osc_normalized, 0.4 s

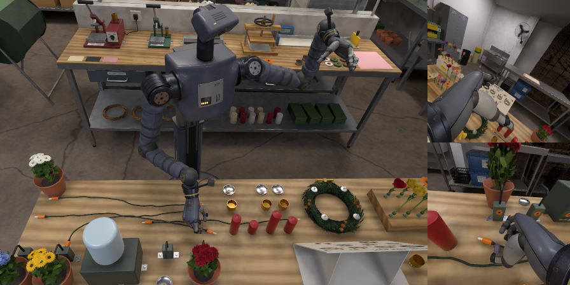R 502 -213 39, 35 33 -87, 69 -72 1, 16, tips 17 25 106, 17 69 108, 6 44 74, -10 40 66, -21 39 59. L 386 380 606, 48 -78 -40, -88 -44 -20, 96, tips 15 12 123, 21 -106 124, 4 -106 125, -13 -107 122, -28 -104 102. Base. Camera 993 -514 1114, -60 38 -71, 48 88 7

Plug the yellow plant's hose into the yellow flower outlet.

[0.095, 0.094, -0.176, 0.006, 0.014, 0.014, 0.67, 0.000, 0.000, 0.000, 0.000, 0.000, 0.000, 0.000, 0.000, 0.000, 0.000, 0.000, 0.000, 0.000, 0.000, 0.000, 0.000, 0.000, 0.000, 0.000, 0.000, 0.000, -1.00, 0.000, 0.000, 0.000, 0.000, 0.000, 0.000, 0.000, 0.000, 0.000, 0.000, 0.000, 0.000, 0.000, 0.000, 0.000, 0.000, 0.000, 0.000]
